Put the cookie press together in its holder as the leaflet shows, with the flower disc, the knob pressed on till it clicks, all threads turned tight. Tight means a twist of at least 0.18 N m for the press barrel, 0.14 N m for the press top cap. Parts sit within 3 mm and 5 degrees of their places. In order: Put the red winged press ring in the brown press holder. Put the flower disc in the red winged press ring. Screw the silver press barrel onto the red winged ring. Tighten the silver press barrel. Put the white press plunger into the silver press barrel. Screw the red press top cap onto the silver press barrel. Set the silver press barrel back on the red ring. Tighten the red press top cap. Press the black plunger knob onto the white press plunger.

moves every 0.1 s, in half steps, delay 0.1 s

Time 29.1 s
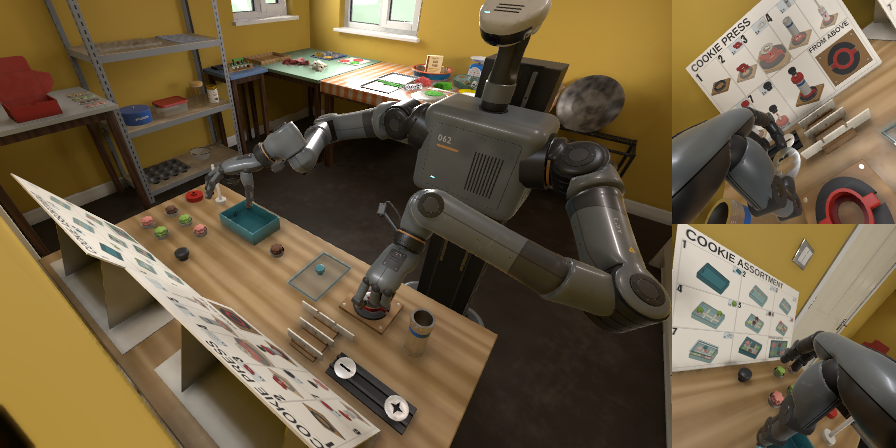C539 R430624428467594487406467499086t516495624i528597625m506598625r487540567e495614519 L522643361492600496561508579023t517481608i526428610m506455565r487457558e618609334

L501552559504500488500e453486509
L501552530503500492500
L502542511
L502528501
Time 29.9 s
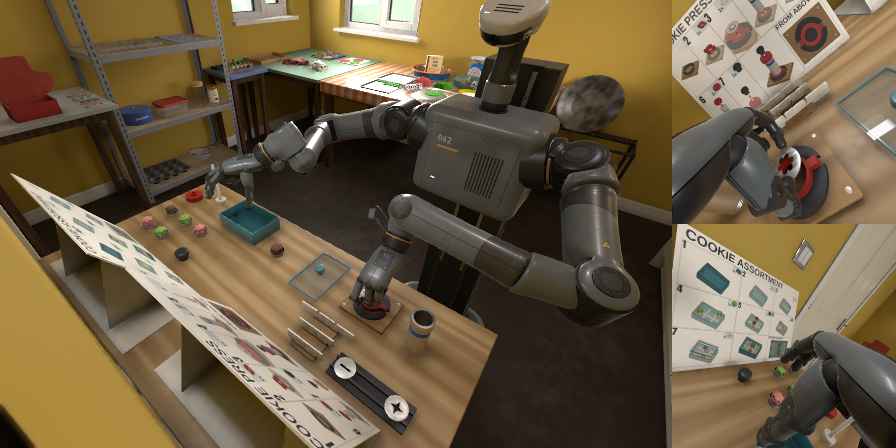C539 R430625428468594486406467499086t516495624i528597625m506598625r487540567e495614519 L522657372500600499561501580023t517481608i526428610m506455565r487457558e608609336

hold
hold
L508500503498502499500
L515502506498504499500
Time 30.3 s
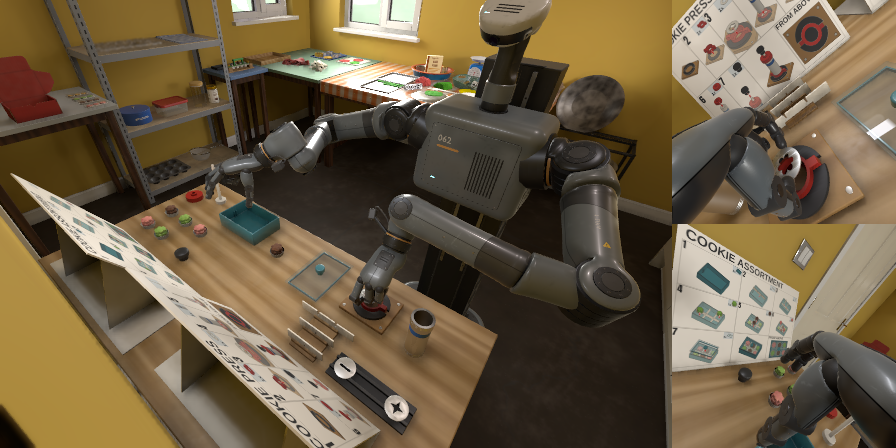C539 R430625428468594486406467499086t516495624i528597625m506598625r487540567e495614519 L522657372500600499561501579023t517481608i526428610m506455565r487457558e608609336

L512502504
L506500502
hold
hold
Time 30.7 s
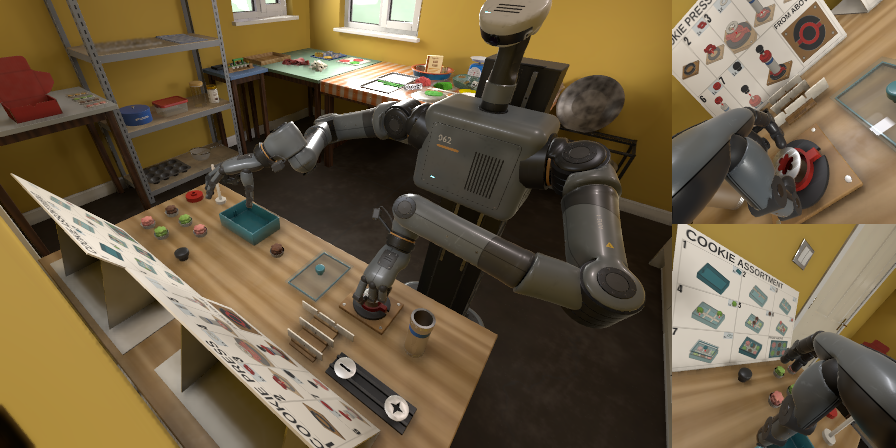C539 R430625428468594486406467499086t516495624i528597625m506598625r487540567e495614519 L525657373500600498562501578023t517481608i526428610m506455565r487457558e610609335

L498504499500502500500
L499508497
L501510498500502500500
L500510500
L500510500
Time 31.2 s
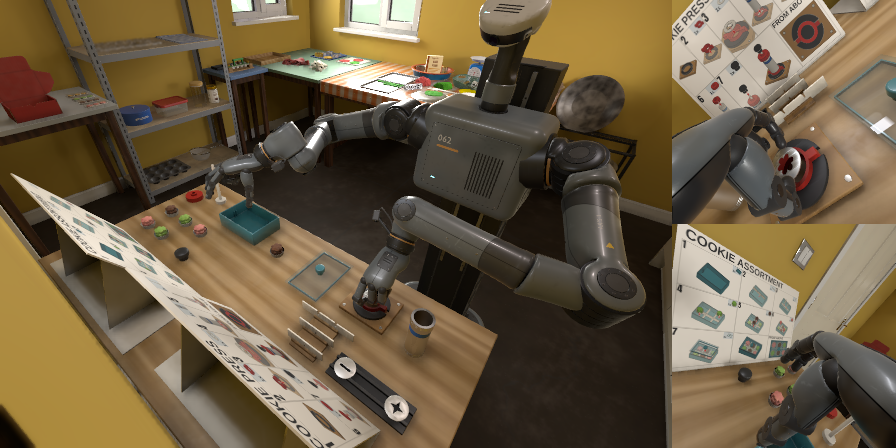C539 R430625428468594486406467499086t516495624i528597625m506598625r487540567e495614519 L524658373500600498563501578023t517481608i526428610m506455565r487457558e610609335

L500510500
L500510500
hold
L502504501
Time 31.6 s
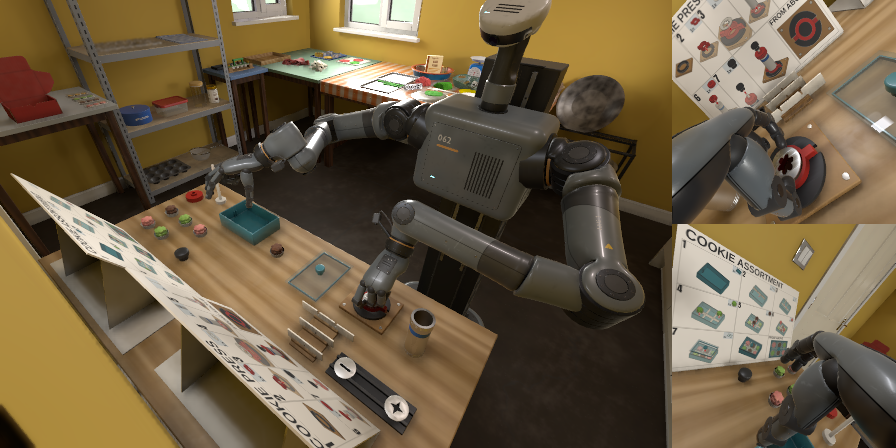C539 R430625428468594486406467499086t516495624i528597625m506598625r487540567e495614519 L524661373500600498563501577023t517481608i526428610m506455565r487457558e610610336

hold
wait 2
Lt501498500i500503499
Lt500500499i500501500
Lt500501500i500499500
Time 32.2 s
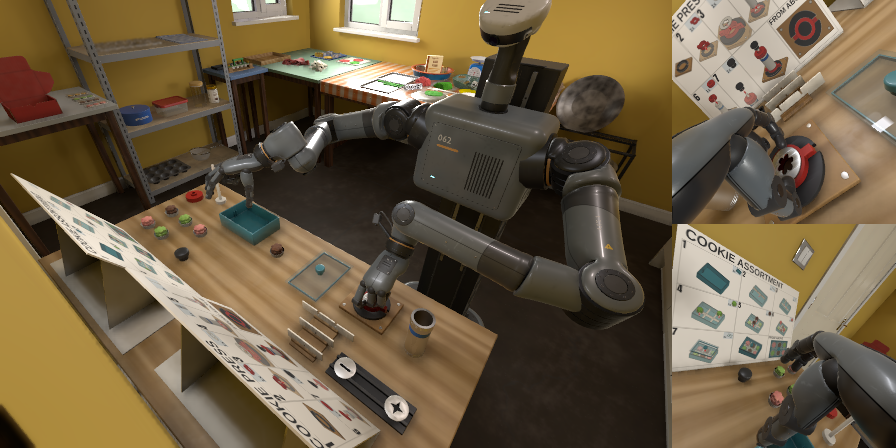C539 R430625428468594486406467499086t516495624i528597625m506598625r487540567e495614519 L524661373500600498563502578023t517481608i526428609m506455565r487457558e610610336

Lt500502500i500498500
Lt500503500i500497500
Lt500504500i500496500
Lt500510507i501489506m500501504r500501503
